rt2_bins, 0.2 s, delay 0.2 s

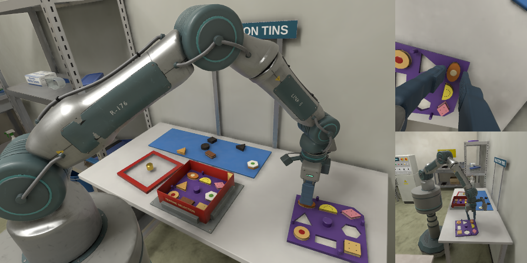R 460 -501 48, 10 0 -100, 99 -11 10, 33. Base. Camera -177 -444 611, 80 37 -48, 36 -93 -11

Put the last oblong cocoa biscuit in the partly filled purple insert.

0 143 159 129 128 128 119 175 128 128 128
